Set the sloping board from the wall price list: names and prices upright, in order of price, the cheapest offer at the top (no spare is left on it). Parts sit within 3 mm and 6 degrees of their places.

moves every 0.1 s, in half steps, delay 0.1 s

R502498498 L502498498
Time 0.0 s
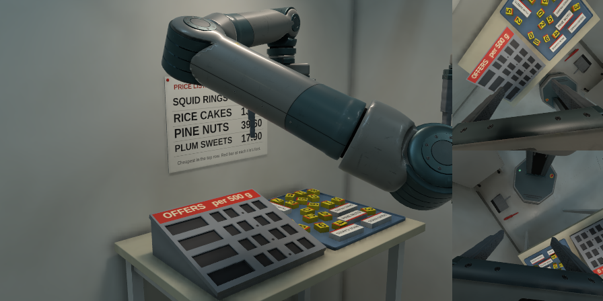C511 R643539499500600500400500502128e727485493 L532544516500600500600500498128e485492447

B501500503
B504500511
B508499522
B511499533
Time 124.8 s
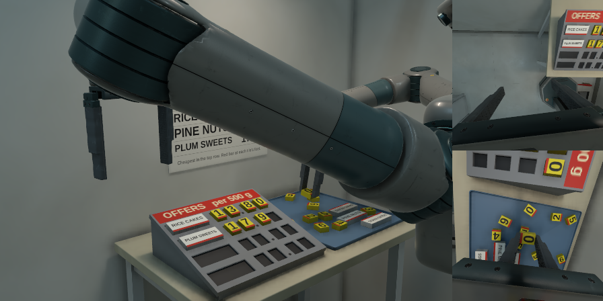C511 R560600574489598514438482576039e647517589 L459544436500600500568500574128e480492355

R396480364511502511500
R401488374511502511500
R413500393509500509500
R427518418507500507500
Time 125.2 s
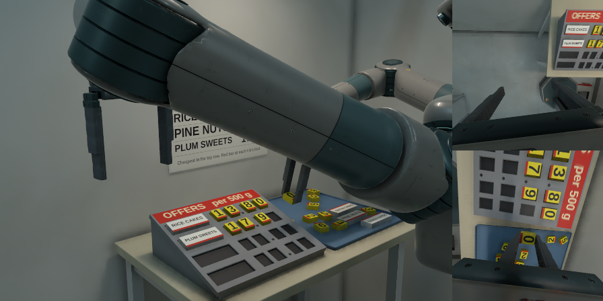C511 R541596551484596521440473576039e617511583 L459544436500600500568500574128e480492355

R445530446505500508500e417514471
R466534473
R483528491
R496518500
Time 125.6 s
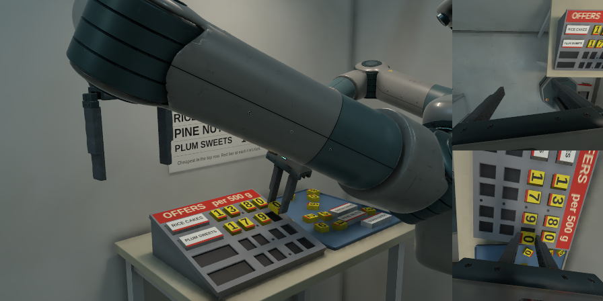C511 R533600542481595524441470575039e608513580 L459544436500600500568500573128e480492355

hold
hold
hold
hold
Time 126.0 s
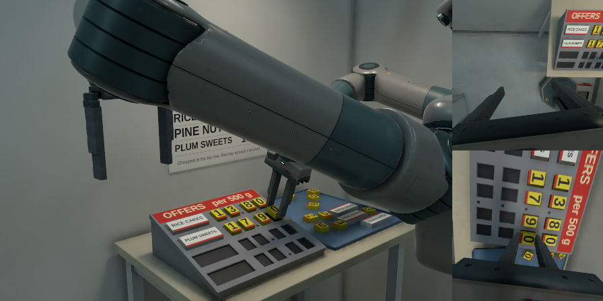C511 R532603542480595524441469575039e607514580 L459544436500600500568500574128e480492355

R502498500
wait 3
R504498502
R502502502
R502506504
R500510504
R500512504
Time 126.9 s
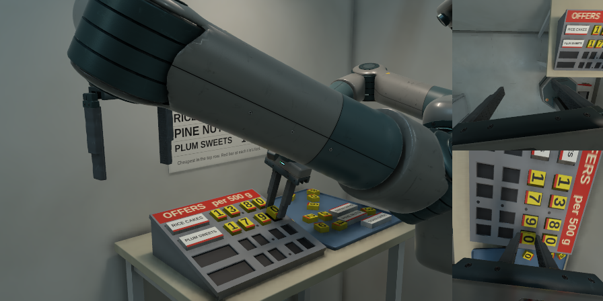C511 R532603543480595524441469575039e607515580 L459544436500600500568500574128e480492355

R500512504
R500512502
R500508502
hold
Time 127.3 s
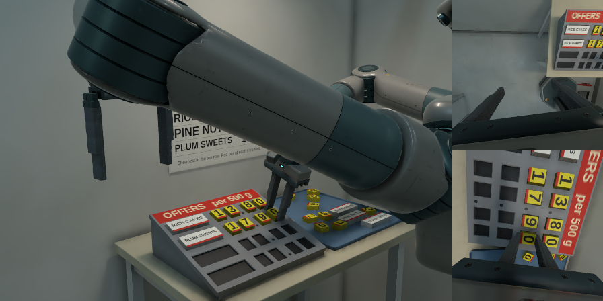C511 R531605543480595524441469575039e606516580 L459544436500600500568500574128e480492355

hold
hold
R502500500500500500511
hold
hold
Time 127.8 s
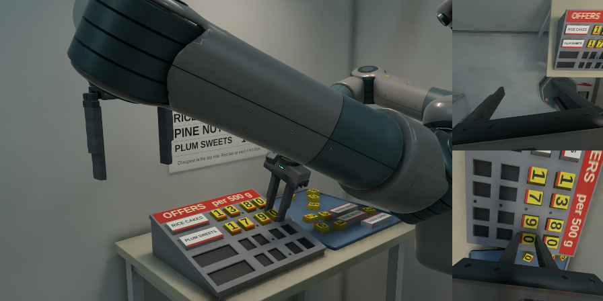C511 R531606543480595524441469575050e606517580 L459544436500600500568500574128e480492355

hold
R506490498
R510474495
R528462498
R553458506498500498500
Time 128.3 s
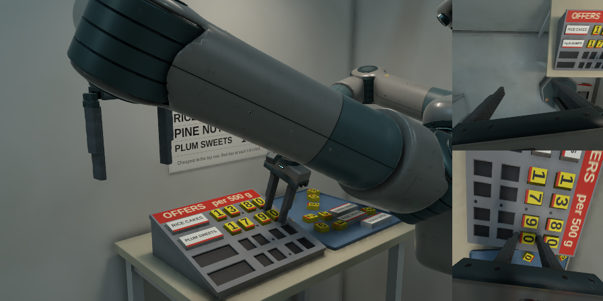C511 R532604543481595524441469575050e607515580 L459544436500600500568500574128e480492355

R588468519496500496500
R617482534491500493500e613490537
R638498547489500491500e640502540
R649510554489500491500e654514537
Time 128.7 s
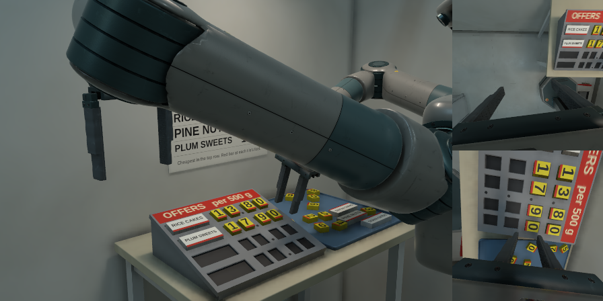C511 R545599546482596521441472575050e623513585 L459544436500600500568500573128e480492355

R651518556489500491500e665526532
R651520556489500491500e668530522
R651524556489498489500e672534512
R649524556489498489500e675538501
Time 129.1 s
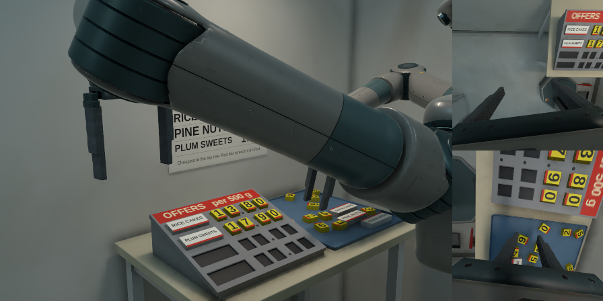C511 R568602555486598516439479577050e650517589 L459544436500600500568500574128e480492355

R651526556489498489500e676544489
R649524558489500489500e673544477
R647526556489500489500e670546468
R643530554489500489500e657548459
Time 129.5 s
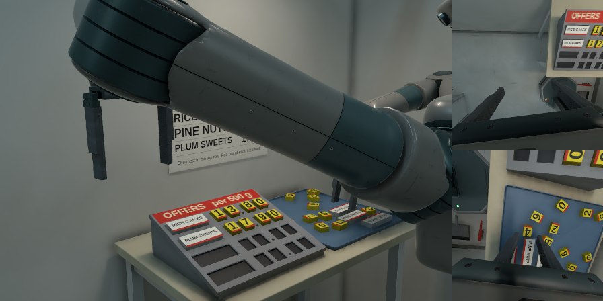C511 R588606563491599510438486577050e671522588 L459544436500600500568500574128e480492355

R628534547489500489500
R610538539489500489500
R581538527491500491500
R550536516493500493500
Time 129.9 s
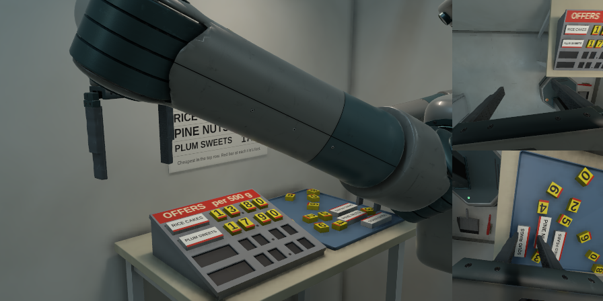C511 R610612571497600503437496578050e697531580 L459544436500600500568500574128e480492355

R527530506496500494500
hold
hold
hold
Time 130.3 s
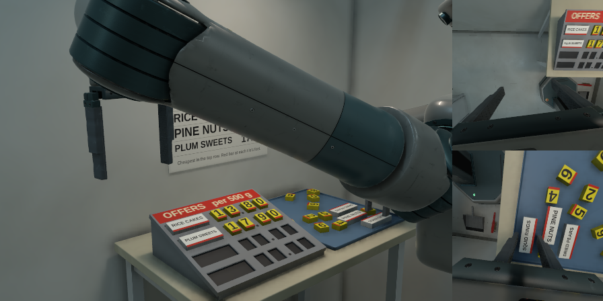C511 R615616572500600500437499578050e698532579 L459544436500600500568500574128e480492355

hold
R500510500
R500522502
R500530502
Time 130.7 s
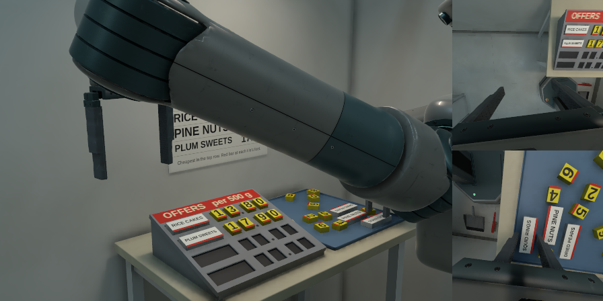C511 R615618573500600500437500578050e698533579 L459544436500600500568500573128e480492355

R500530500
R500520500500500500500
hold
hold
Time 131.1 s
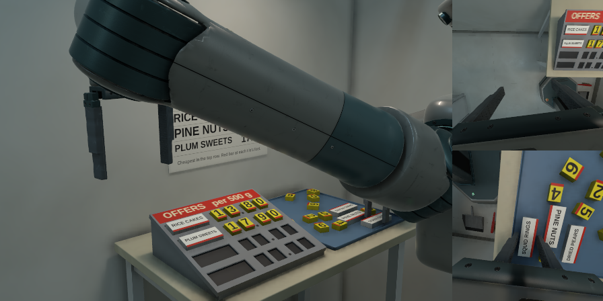C511 R615622573500600500437500578050e697534580 L459544436500600500568500574128e480492355

hold
hold
R500498498500500500484
hold
hold
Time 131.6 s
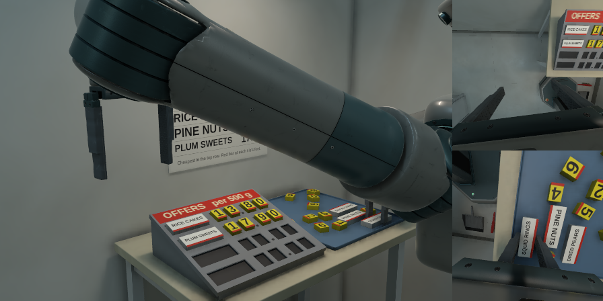C511 R615622573500600500437500578039e697534580 L459544436500600500568500574128e480492355

hold
R502490500
R502474500500500500494
R493454493
R478434482
